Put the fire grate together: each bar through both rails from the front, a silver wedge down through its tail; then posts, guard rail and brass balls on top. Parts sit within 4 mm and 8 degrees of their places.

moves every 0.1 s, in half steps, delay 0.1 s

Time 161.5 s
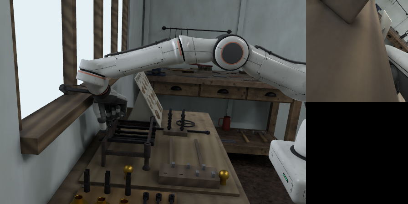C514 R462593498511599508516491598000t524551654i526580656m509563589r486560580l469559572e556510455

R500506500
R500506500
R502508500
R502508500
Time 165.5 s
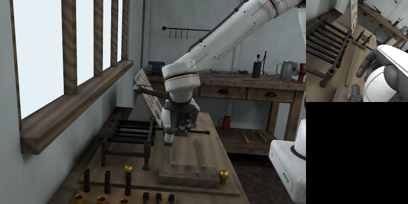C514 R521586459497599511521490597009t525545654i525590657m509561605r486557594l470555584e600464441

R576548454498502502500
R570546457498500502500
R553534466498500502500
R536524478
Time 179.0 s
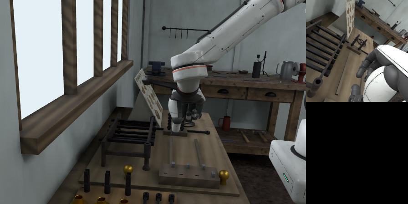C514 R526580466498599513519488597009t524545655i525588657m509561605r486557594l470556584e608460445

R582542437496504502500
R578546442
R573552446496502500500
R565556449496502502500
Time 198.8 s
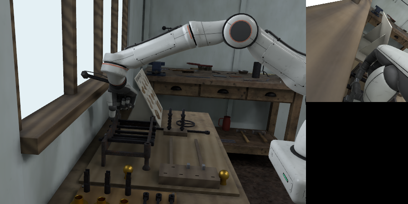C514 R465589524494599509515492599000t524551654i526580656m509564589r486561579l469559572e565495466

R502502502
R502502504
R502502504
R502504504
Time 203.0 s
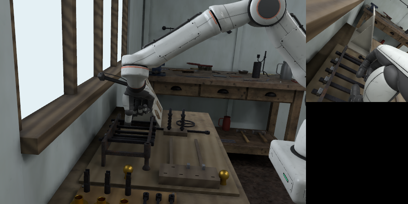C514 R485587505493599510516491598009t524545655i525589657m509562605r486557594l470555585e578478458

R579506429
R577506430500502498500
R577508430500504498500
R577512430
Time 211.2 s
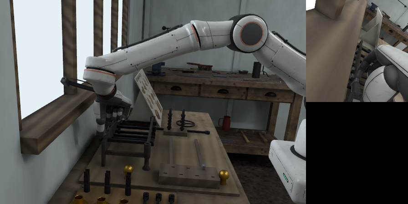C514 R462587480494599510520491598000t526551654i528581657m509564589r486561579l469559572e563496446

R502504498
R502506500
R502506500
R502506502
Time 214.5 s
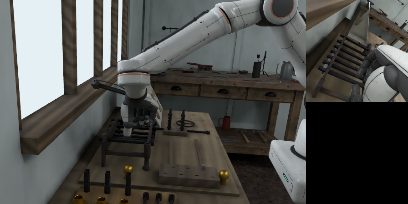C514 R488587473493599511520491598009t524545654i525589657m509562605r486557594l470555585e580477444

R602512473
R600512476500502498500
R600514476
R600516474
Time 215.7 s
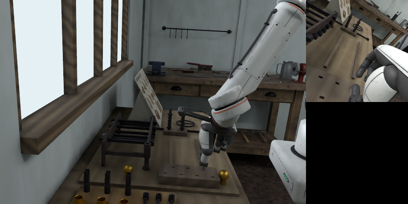C514 R547600457492599512521490597009t524545654i525589657m509562605r486557594l470555585e610460440

R502500500
hold
hold
hold
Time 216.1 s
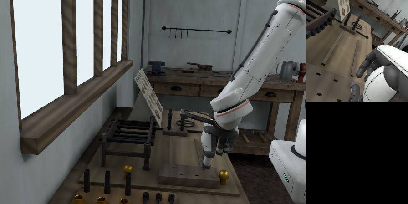C514 R549601456493599511522491597009t524545654i525589657m509562605r486557594l470555585e610460440

R500512502500498500500
R502526502
R502530502500498500500
R502524502
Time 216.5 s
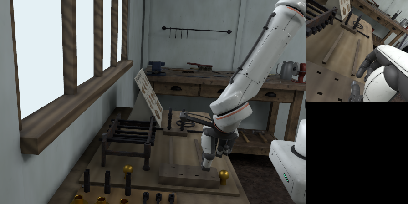C514 R548603457493599511521491597009t524545654i525589657m509562605r486557594l470555585e608461439

R502512500
hold
R500498502
Rt500502501i500497500
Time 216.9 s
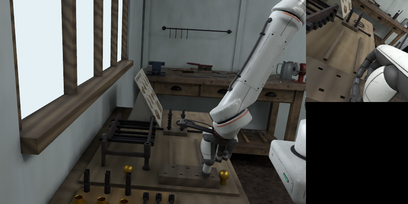C514 R549607456493599511521491597009t524545654i525589657m509562605r486557594l470555585e605462438

Rt500505500i500495500
Ri500495500
Ri501495500
Rt500502500i501495500
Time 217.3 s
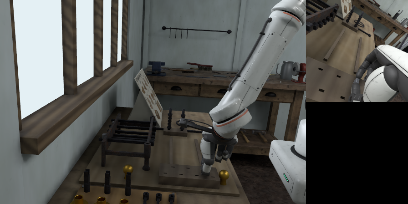C514 R548607457493599511521491597003t524549654i525585657m509562605r486557594l470555585e605462438

Rt500498500i501494499
Rt501503498i501496497m500500499r500501499l500501498
Rt501509495i501492494m500500495r500500496l501500496
Rt502515493i502489493r500500496l501501496
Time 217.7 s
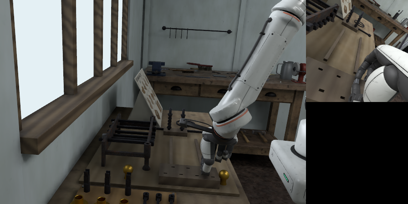C514 R548607457493599511521491597002t524548654i526580657m509562605r486557594l470555584e605462438

Rm500500495r500500496l501501496
Rt501514494i502488494m500500496r500500496l501501496
Rm500500496r499500496
Rm500500496r499501496l500501497
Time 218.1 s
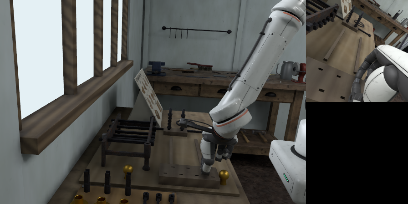C514 R548607457493599511521491597000t525550653i526580656m509562599r486557588l470557579e605462438

R502496500t502514494m500500496r500501496l500501497
R502480500m500500496r500501496l500501497
R502462502m500500496r500501496l500501497
R500448504
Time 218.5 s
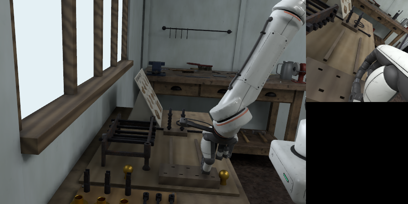C514 R548605456493599511521491597000t525551654i526580656m509562593r486557583l470558575e607461439

R498438504m500501497r499502498l500501498
R493422509500500502500
R487408513500500504500
R478404524501500506500m500501500r500502499
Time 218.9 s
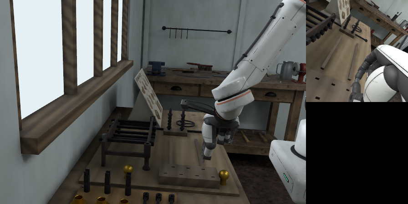C514 R548592457492599511521491597000t525551654i526580656m509563589r486559580l469559572e618457443

R468410536
R453422547502502504500
R442434556503502506500
R434450563
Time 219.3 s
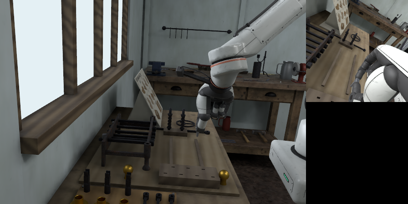C514 R541572464489599510521492597000t525551654i526580656m509564589r486561579l469559572e628455449

R431462568503500506500
R427476570503500506500
R425484574503500506500
R423494574503500506500
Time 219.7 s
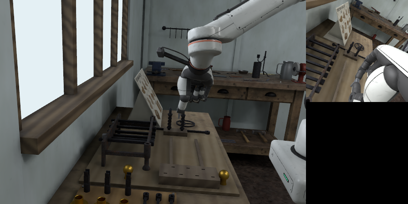C514 R526563478486599510522493597000t525551654i526580656m509564589r486561579l469559572e623456450

R423500574503500508500
R423506574503500508500
R423510574503500508500
R423514574503500508500
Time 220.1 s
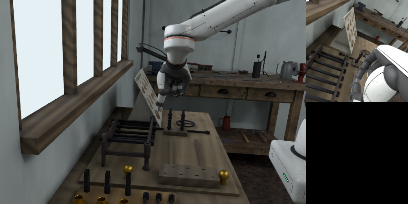C514 R509563493484598511522493597000t525551654i526580656m509564589r486561579l469559572e610459452

R425518572501500508500
R427520572501500508500
R427524572503500508500
R429528570503500508500
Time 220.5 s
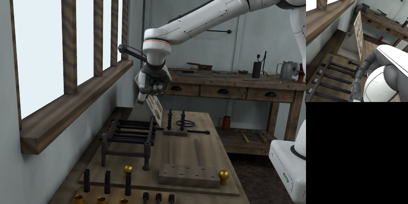C514 R492567509480597511523494597000t525551654i526580656m509564589r486561579l469559572e596466457

R429530570503500508500
R429532570503500508500
R430534566501500508500
R442532556
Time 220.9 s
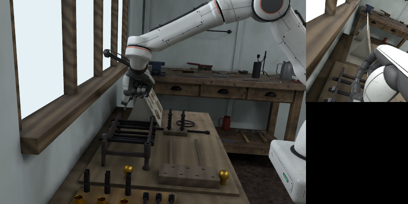C514 R476573524477597511523494597000t525551654i526580656m509564589r486561579l469559572e582476464

R453528547503500506500
R473524529503500506500
R487520513
R496510504
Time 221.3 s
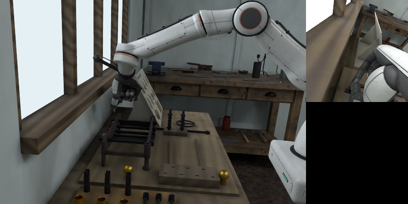C514 R465580534475596511524495597000t525551654i526580656m509564589r486561579l469559572e573486469

hold
hold
R502504498499498490500
R502510496498496480500
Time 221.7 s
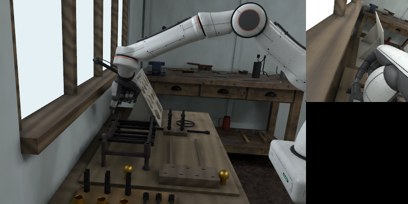C514 R464581535474596512524495597000t525551654i526580656m509564589r486561579l469559572e572487469

R500514496497494474500
R502514496498494476500
R502514498498496484500
R502514498499498492500
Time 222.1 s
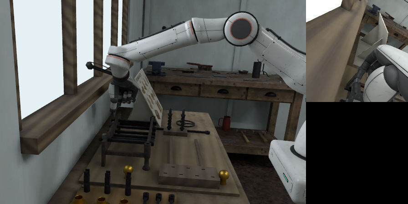C514 R465584534490599509519493598000t525551654i526580656m509564589r486561579l469559572e567494470

R502512500
R502506500
R502502502
R502502502
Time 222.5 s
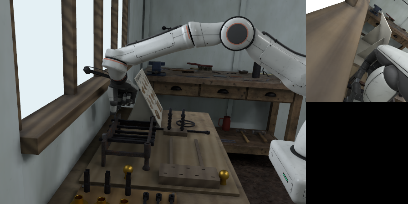C514 R465587534493599509518492598000t525551654i526580656m509564589r486561579l469559572e565497470

R502502504
R502502504
hold
hold
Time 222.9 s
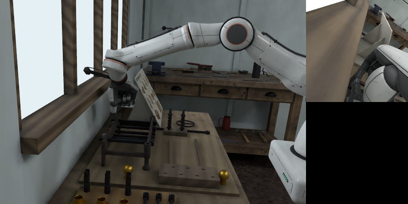C514 R465588534494599509518493598000t524551654i526580656m509564589r486561579l469559572e565497470

R504498502
hold
hold
R502500500
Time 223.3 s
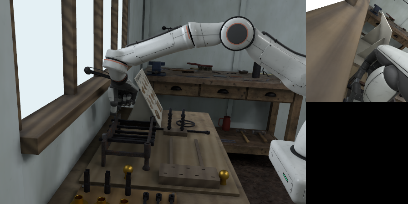C514 R466587534493599509518493598000t525551654i526580656m509564589r486561579l469559572e565497470

R502504498
R502506498t502514493i502488495
R502506498
R502506500
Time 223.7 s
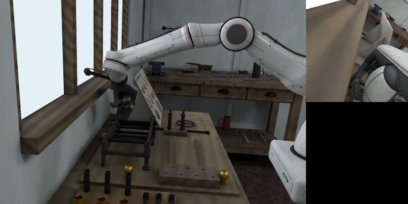C514 R466589534493599509518493598000t525551654i526580656m509564589r486561579l469559572e565497470

R502508500
R502508500
R502506500t502511495i502491496
Rt501504499i501497499
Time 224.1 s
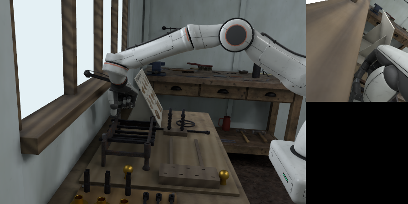C514 R466591534493599509518492598000t524551654i526580657m509564589r486561579l469559572e565498470

Rt500499500i500501500
Rt500499500
Rt500498499i500501499
Rt500498499i500502499
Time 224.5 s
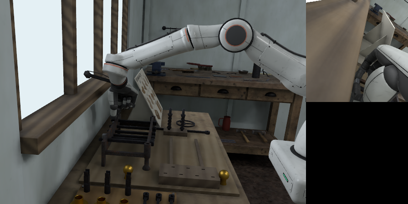C514 R466591534493599509518492598003t525549654i526582657m509564589r486561579l469559572e564498470

Rt500495500i499507499m500499502r500499502l500499502
Rt500495501i499506500m500499508
Rt500498501m500499508r500497508l501497507
Rm499500509r500498506l501498505
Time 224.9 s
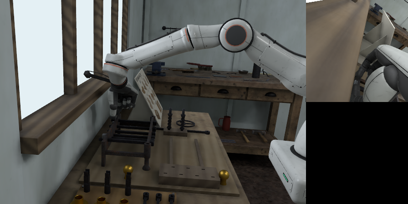C514 R466591534493599509518492598010t524544654i525588656m509562595r486560582l469558574e564498470

Rm499500508l502497505
Rm500498505r500500503l501499506
Rm500500503
Rm500500502r500500503
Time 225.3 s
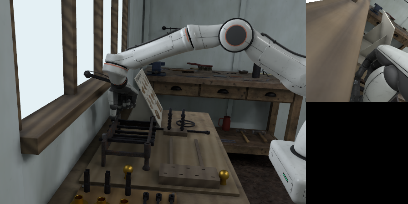C514 R466591534493599509518492598009t524545654i525589656m509561603r486558589l470555582e564498470

Rr500500503
R502496500r500500503
R502482500r500500503l500500501
R502466500r500499502
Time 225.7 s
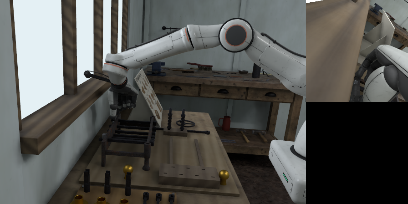C514 R466591534494599509518492598009t524545654i525589656m509561605r486558592l470555584e564498470

R506460497
R512462497498498500500
R524454496496494498500
R538442494494490499500
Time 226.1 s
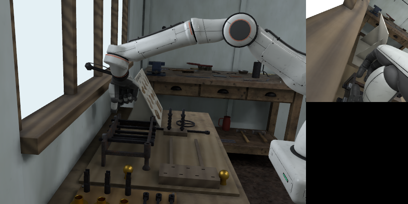C514 R467582534493599508516493598009t524545654i525589656m509561605r486557594l470555585e567494470

R545432491492490501500
R546434493492490501500
R538448494494492499500
R526466495496494498500
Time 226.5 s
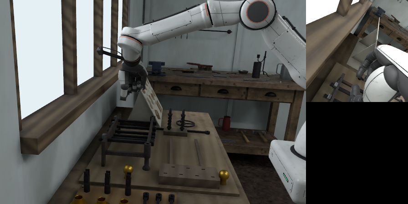C514 R476569532492600502509498600009t524545654i525589656m509561605r486557594l470555585e578481469

R512482497498498498500
hold
hold
hold
